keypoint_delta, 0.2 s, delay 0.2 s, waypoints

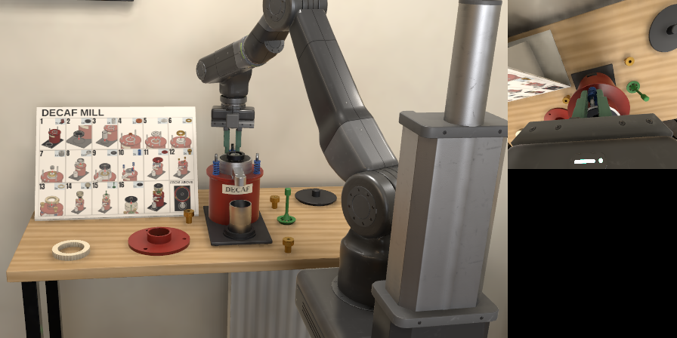R -42 483 1586, 0 100 0, 100 0 -1, 16. Base. Camera 652, 1 32 95, 100 -3 0

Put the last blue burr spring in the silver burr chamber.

R501501499490499502510499502 B500500499
